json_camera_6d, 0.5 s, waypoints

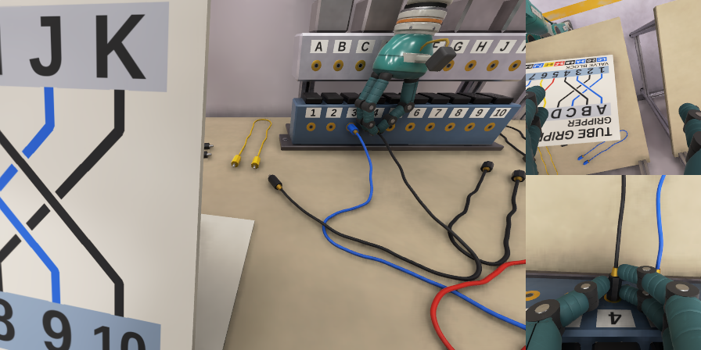R 229 -100 377, -6 84 55, -99 1 -13, 7, tips 0 -12 144, 12 12 147, -12 12 147. L -449 -177 -41, -1 82 57, -95 -18 24, 126, tips 0 75 145, 12 -74 147, -12 -74 147. Base. Head 0 36. Camera 203, 0 -81 -58
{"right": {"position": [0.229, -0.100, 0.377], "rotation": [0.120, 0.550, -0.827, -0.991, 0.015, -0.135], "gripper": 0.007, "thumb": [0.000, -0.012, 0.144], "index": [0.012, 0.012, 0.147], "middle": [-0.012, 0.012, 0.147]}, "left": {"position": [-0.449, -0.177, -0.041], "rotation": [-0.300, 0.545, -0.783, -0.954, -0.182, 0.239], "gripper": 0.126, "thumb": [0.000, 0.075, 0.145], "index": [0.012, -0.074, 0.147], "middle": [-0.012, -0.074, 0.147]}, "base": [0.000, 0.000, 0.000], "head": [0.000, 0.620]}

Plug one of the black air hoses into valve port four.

{"right": {"position": [0.228, -0.097, 0.375], "rotation": [0.116, 0.558, -0.822, -0.991, 0.012, -0.132], "gripper": 0.014, "thumb": [0.000, -0.019, 0.146], "index": [0.012, 0.017, 0.146], "middle": [-0.012, 0.018, 0.147]}, "left": {"position": [-0.449, -0.178, -0.039], "rotation": [-0.300, 0.543, -0.784, -0.954, -0.181, 0.239], "gripper": 0.126, "thumb": [0.000, 0.075, 0.145], "index": [0.012, -0.074, 0.147], "middle": [-0.012, -0.074, 0.147]}, "base": [0.000, 0.000, 0.000], "head": [0.001, 0.620]}
